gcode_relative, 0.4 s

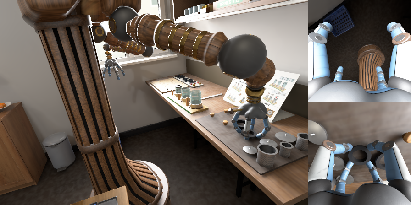R 558 -519 28, 0 0 -100, 95 32 0, 67, tips 0 -43 178, 44 0 178, 0 44 178, -43 0 179. L 267 686 210, 0 0 -100, 100 7 0, 195, tips 0 110 179, 110 0 179, 0 -110 179, -110 0 179. Base. Camera -200 -908 570, 45 80 -39, 84 -52 -12

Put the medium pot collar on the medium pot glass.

T1 G91 G1 X3.9 Y29.0 Z52.6 A0.0 B0.0 C0.9 S52.7
